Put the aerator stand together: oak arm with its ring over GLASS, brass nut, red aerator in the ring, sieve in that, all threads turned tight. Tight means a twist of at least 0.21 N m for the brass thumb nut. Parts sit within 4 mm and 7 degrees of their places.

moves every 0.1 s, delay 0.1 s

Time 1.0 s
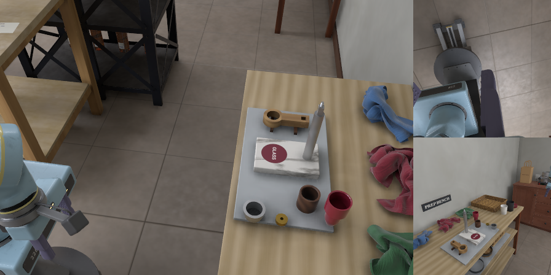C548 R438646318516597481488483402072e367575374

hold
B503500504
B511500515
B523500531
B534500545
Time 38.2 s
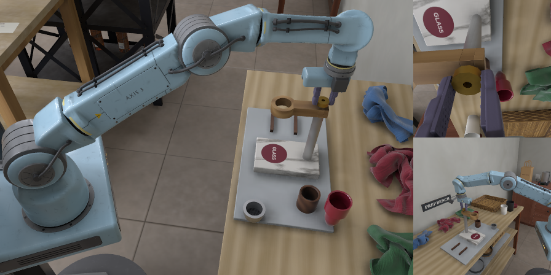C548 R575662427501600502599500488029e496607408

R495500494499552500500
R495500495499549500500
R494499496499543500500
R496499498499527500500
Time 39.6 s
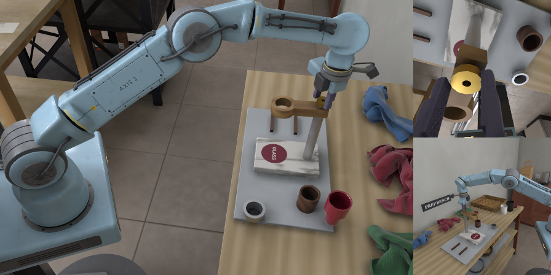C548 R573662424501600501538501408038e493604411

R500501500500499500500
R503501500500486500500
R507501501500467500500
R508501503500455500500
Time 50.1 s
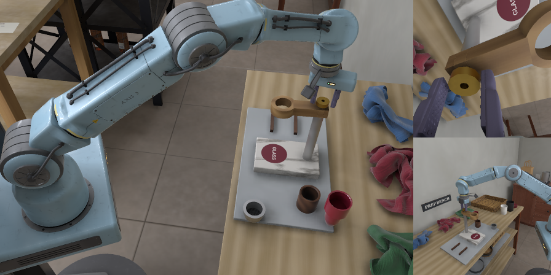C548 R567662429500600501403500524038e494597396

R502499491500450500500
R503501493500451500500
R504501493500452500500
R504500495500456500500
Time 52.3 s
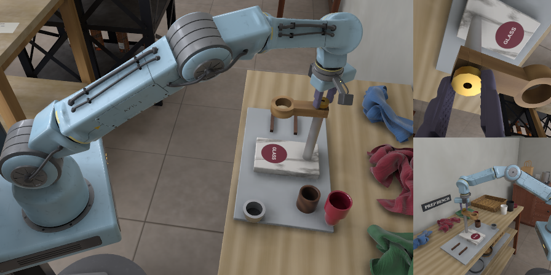C548 R568663426501600501407501462029e496599392

R500500506500551500500
R501500505500543500500
R501500503500529500500
R501500502500520500500
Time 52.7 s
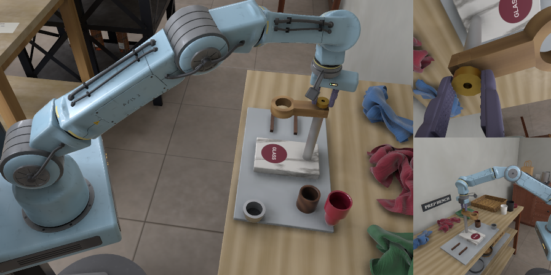C548 R568663429500600501406500534029e495599397

R501500501500517500500
R501500501500517500500
R501500501500518500500
R502500502500525500500
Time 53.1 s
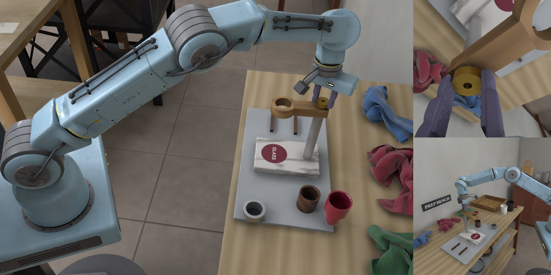C548 R569663430500600501419500559029e494599399

R504500502500540500500
R504500502500542500500
R503500501500531500500
R503500500500522500500
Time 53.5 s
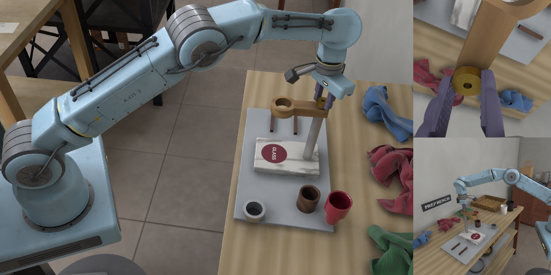C548 R570663431500600502458499591029e495601402

R502500500500518500500
R502500500500517500500
R502500499500518500500
R503500499500526500500
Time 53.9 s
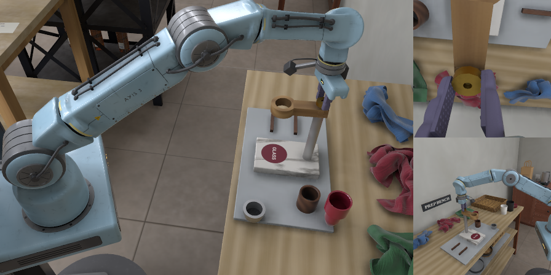C548 R571663432500600502487499599029e495603404

R505500499500540500500
R505500498500542500500
R504500498500531500500
R502500498500521500500
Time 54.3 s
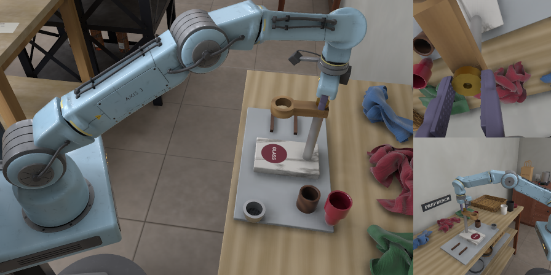C548 R573663431500600502538498593029e496605406

R502500498499518500500
R502500498499518500500
R501500498500517499500
R502500497500525500500
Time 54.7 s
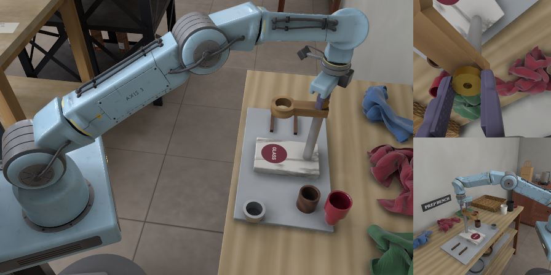C548 R574663431500600502564499577029e496607407

R503500495500540500500
R503500494500551500500
R502500493500554500500
R500500493499553500500
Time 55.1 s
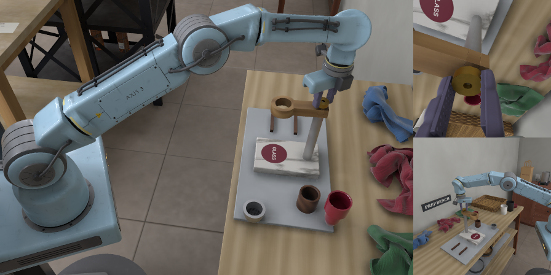C548 R575663429500600502595499531029e496608409

R499500493499553500500
R497500493500554499500
R496500494499553499500
R495500495499550500500
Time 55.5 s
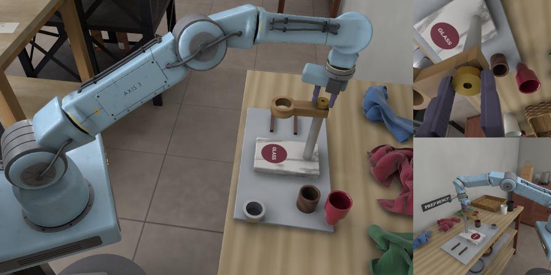C548 R575663426500600502588500452029e495607411

R495500496499544500500e494494505
R496499497499532500500
R498499499499514500500
R499499499499503500500
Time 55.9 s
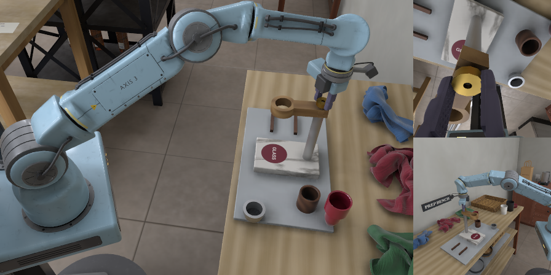C548 R574663425500600502541501409029e493605413

hold
hold
R499499499499500500510
R499499499499500500509
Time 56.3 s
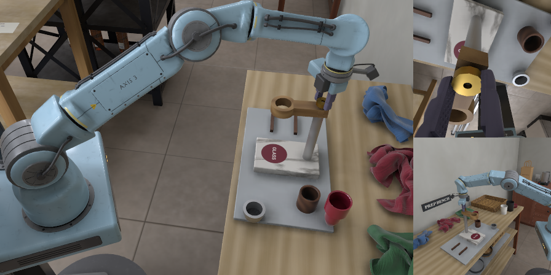C548 R573663425500600502538501408029e493605413

hold
R500501501
R502501501500489500500
R505500500500471500500
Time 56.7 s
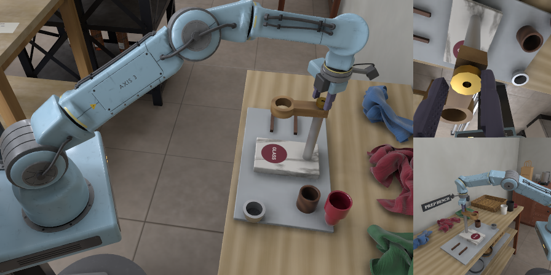C548 R573663425500600501540501408038e493605413

R507500501500457500500
R507501504500450501500
R505500507500448501500
R503500508500448500500
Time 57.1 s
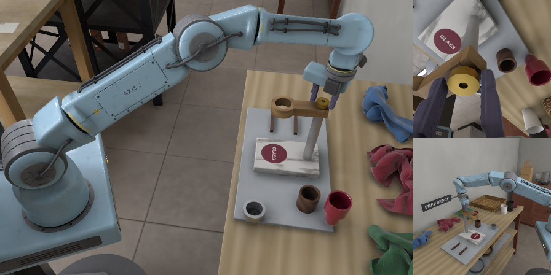C548 R576663426500600501588500452038e496608410

R501500508500447500500
R499500509500447500500
R498501508500448501500
R496500507500447501500
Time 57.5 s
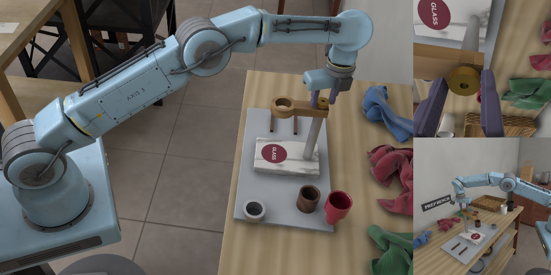C548 R576663429501600501595499530038e497609408

R495500506500446500500
R493499506500445500500
R492500505500445500500
R492500503500445500500
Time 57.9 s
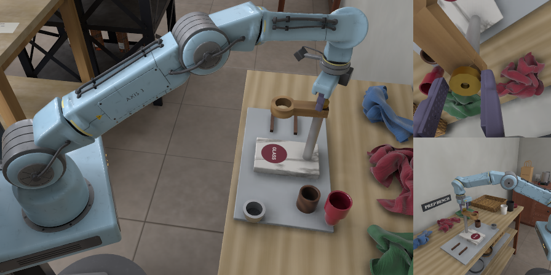C548 R574663432501600501543498590038e496607407

R491500500500445500500
R491499498499445500500
R492500497499445500500
R493499496500445501500
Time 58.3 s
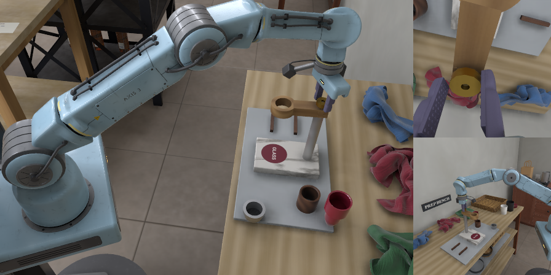C548 R570663432501600501461499592038e494601403

R494500494500446501500
R495500493500448500500
R496500493500448500500
R498500492500448500500
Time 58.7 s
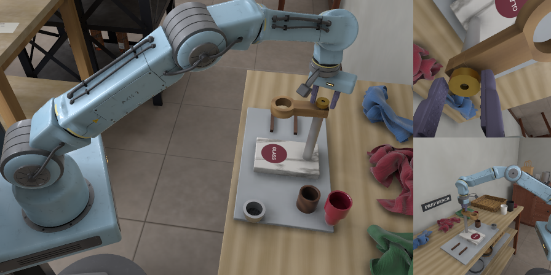C548 R567663429501600501406500534038e494598398

R501500491500450500500
R502499492500450500500
R503500493500450500500
R504501493500452501500
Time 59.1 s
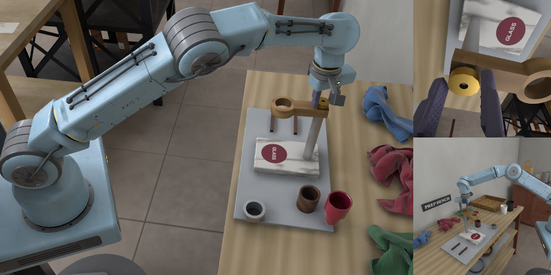C548 R568662426501600501409501458038e495597392

R505501494500455501500
R505500496500460500500
R504499499500469500500
R503500501500483500500
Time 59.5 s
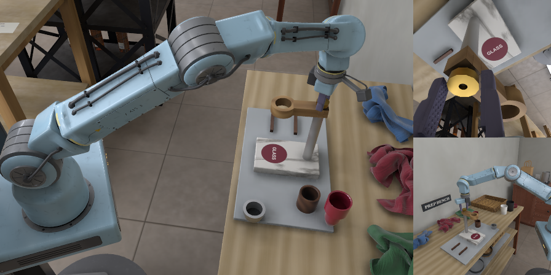C548 R570662424501600501452501412038e497599388

R503501502500494500481
R501500501500498500500
hold
hold
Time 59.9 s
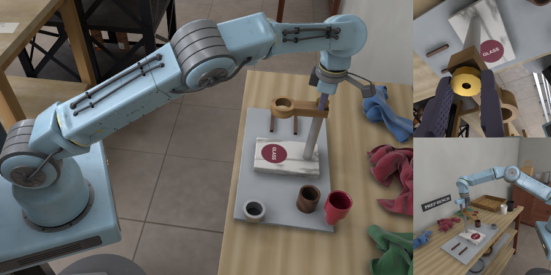C548 R571663424501600501462501407029e498601389

hold
hold
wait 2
R497500500500517500500
R496500502500535500500
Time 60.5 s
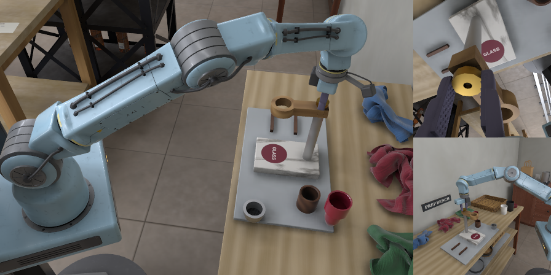C548 R571663424501600501462501407029e498601389

R495500503500544500500
R496500504500547500500
R496500505500550500500
R497500505500550500500
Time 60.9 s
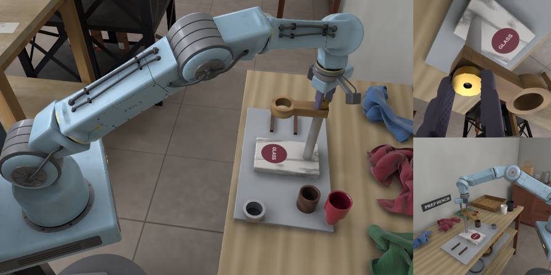C548 R569663426500600501416501446029e496599392

R499500505500550500500
R500500506500551500500
R501500506500552500500
R503500505500552499500
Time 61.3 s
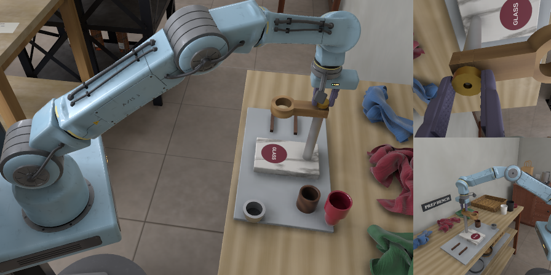C548 R568663428500600501402500520029e495598397

R504500504500551500500
R505500504499553500500
R506500503499555500500
R507500501499555500500
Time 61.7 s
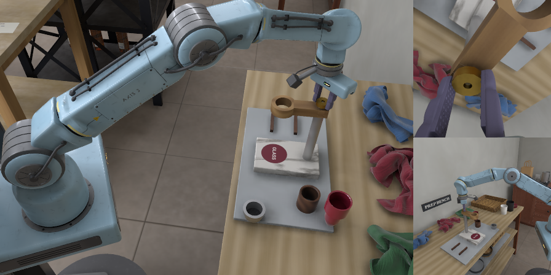C548 R570663431500600502446499584029e494600402

R507500500499554500500
R507500498499554499500
R507500497499555499500
R506500495499554500500
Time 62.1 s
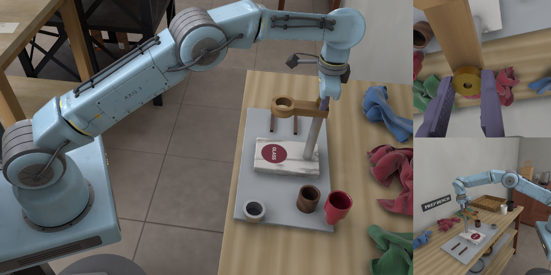C548 R573663431500600502526498596029e495605407

R505500494499554500500
R504500493499553500500
R503500493499551500500
R501500493499546500500
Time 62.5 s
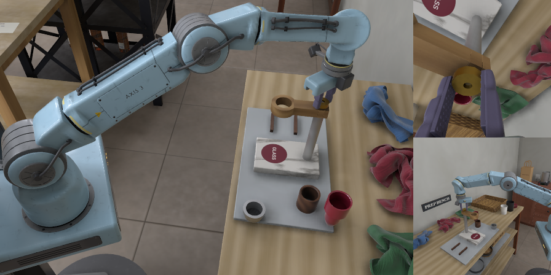C548 R575663430500600502589499546029e496608409

R500500494499539500500
R500500495500531500500
R499500495500526500500
R499500496500520500500
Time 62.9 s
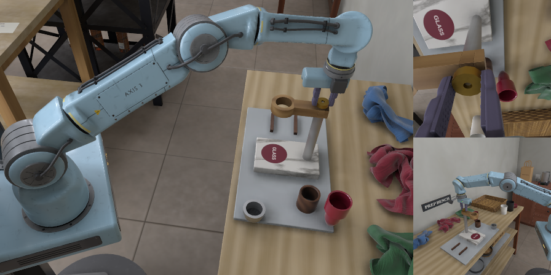C548 R576663428500600502599500487029e496609411

R499499497499515500500
R499499497499512500500
R499499497500510500500
R499499497500510500500
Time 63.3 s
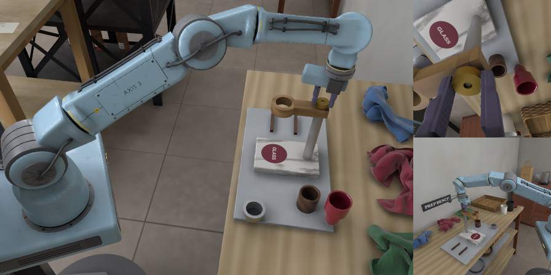C548 R575663427500600502593500463029e495608411

R499499498500508500500
hold
hold
R499499499499501500513
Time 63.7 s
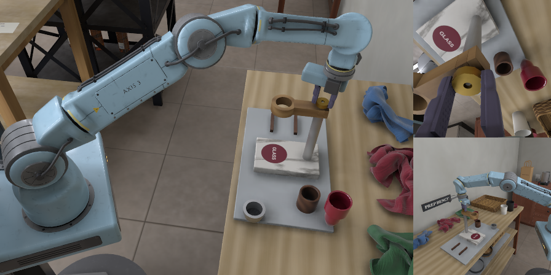C548 R575663426500600502589501454029e495608412

hold
R499500499500500500500
R500500500
hold
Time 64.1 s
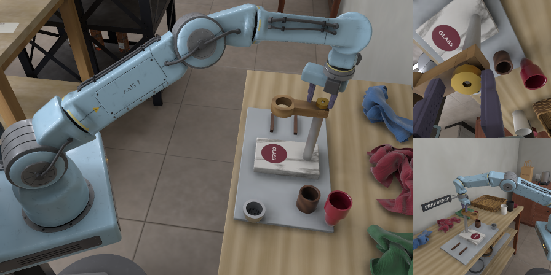C548 R575663426500600501588500453042e495608412

R501500499
R503498498
R503491498
R501484498501501499505
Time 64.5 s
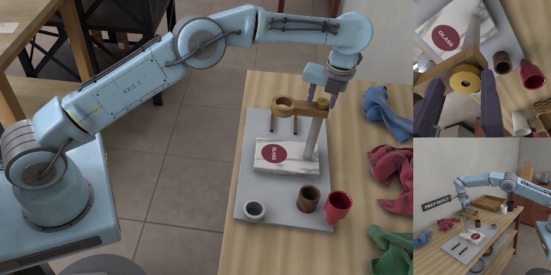C548 R576662426500600501588500453042e495609411

R501483493502502498500
R502488486503503497510
R504497476505505495500
R505504467507507493505
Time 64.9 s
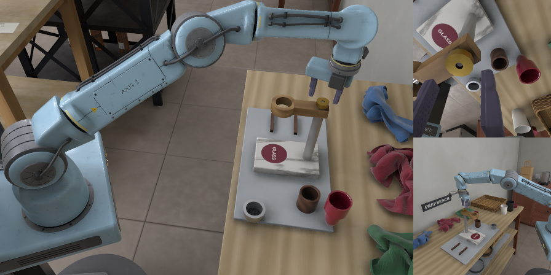C548 R577656422503600504587499451052e494605409

R506511460508510492500
R507516460510511491505
R507519464511511490500
R506519464510511489505
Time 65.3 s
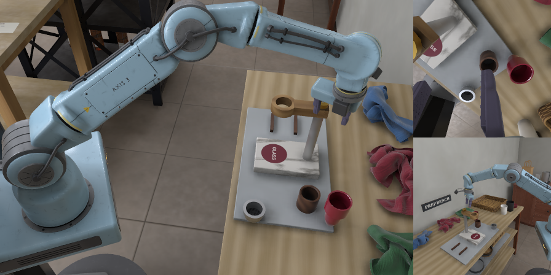C548 R579661407516598515579496439062e492595401

R505521466510512490500
R506521469510511490505
R506524467511511490500
R506525466511511490500
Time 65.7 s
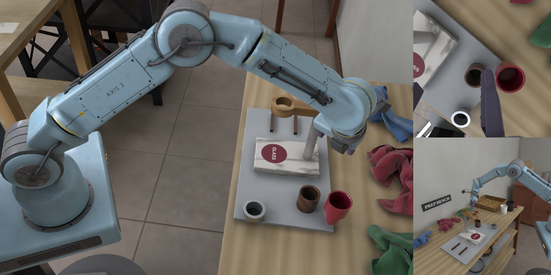C548 R582670392534590525566496425072e491591390

R506528465510511490500
R505530465510510490500
R504527471508508492500
R503521478505506495500
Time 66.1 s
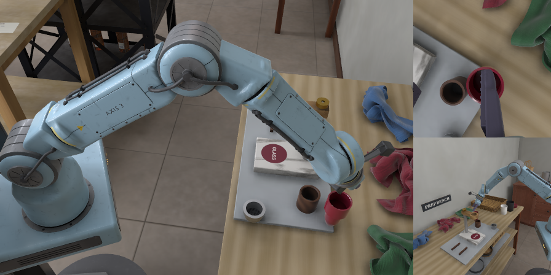C548 R585682376552580531552500415072e494594372

R502512489503503497500
hold
hold
hold
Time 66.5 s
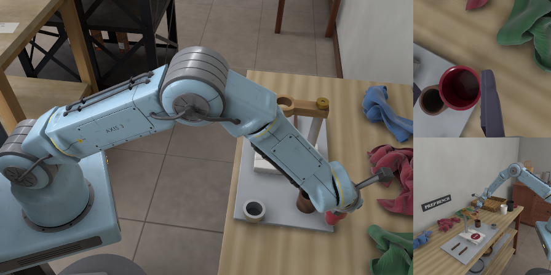C548 R586688370558575532547502412072e496597362

hold
hold
R502511502
R504523503
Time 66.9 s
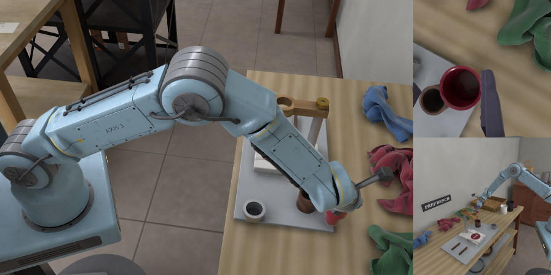C548 R586688370558575532547501412072e496597362

R503528502e509519489
R500525502
R498519502
R498512503500500500477
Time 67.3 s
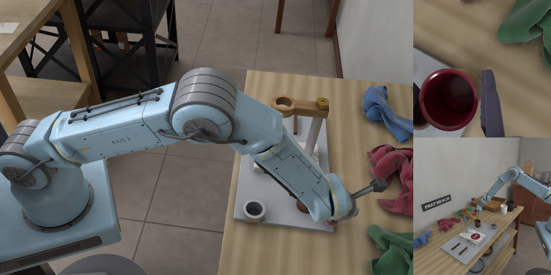C548 R587699371557575532547502412072e499604359

R499506501
hold
R500501500
hold
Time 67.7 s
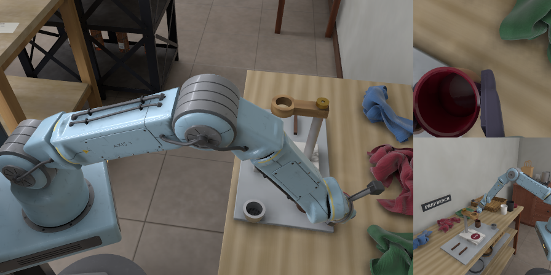C548 R587701372558575532547502412059e500606357

hold
R500489500
R499477501
R496470505
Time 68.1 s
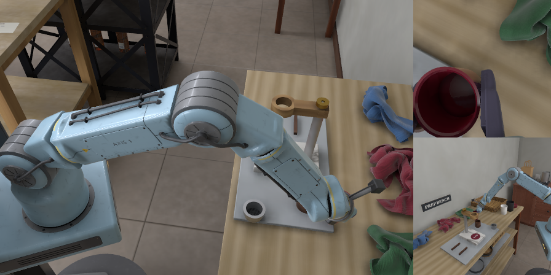C548 R587698372558575532547502412058e500605358

R492469510500499500500
R486466516
R480463523500499500500
R476462528500498500500
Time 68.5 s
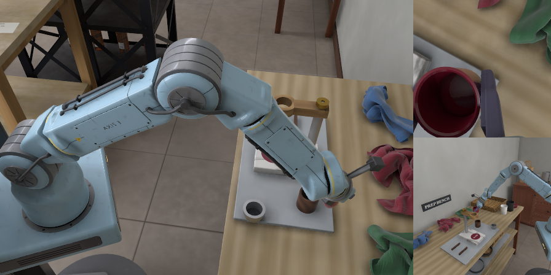C548 R582684377557575533548501412058e494594363

R476463528500498500500
R476463529500498500500
R477464529500498501500
R477465529500498501500
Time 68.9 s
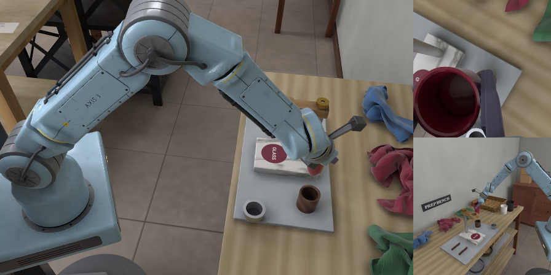C548 R571668390556575534551501414058e482579371

R476464529500498500500
R476464529500498500500
R477465530500498500500
R477466531499498500500
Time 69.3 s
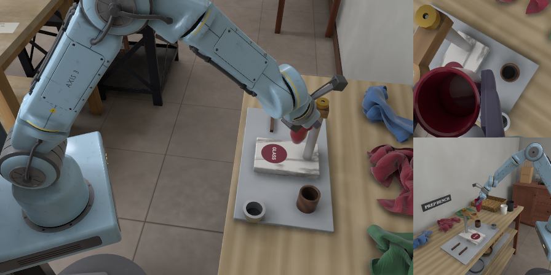C548 R560652403555575536554501416058e468568380

R476468530
R479474527500499500500
R484483521
R490494514
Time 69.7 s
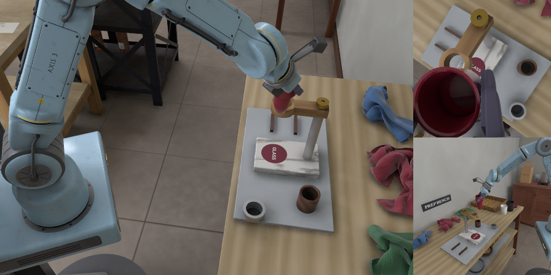C548 R550640415554575537555501417058e455561387

R493503509
R497504504500499500500
hold
hold
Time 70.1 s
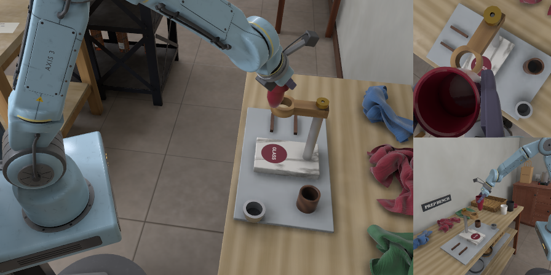C548 R548640418554576537556501417058e452559389

R500500500
R501501502
R509503509
R516506517
R518508520
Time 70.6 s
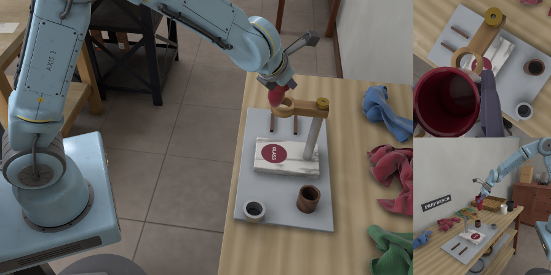C548 R549640420554575537556501417058e453560390

R515509518
R509514510
R505521505
R501527501
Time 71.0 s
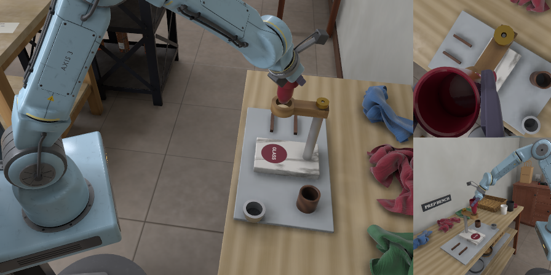C548 R556646427554576537556501417058e460565395

R499529500e518508486
R499524500
R500517499
R500513500
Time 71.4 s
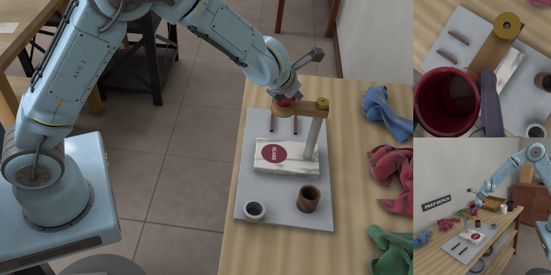C548 R556657427554576537556500417058e468568390

R500511500
R499507500
hold
hold
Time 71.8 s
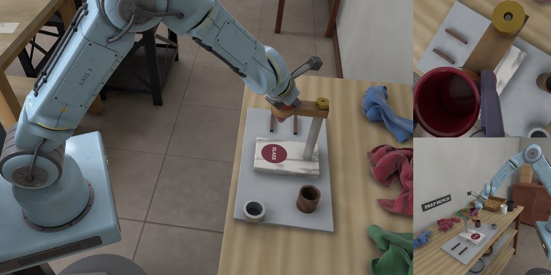C548 R556662428554576537556501417058e471571387

R500501500
R500501500500500500513
hold
hold
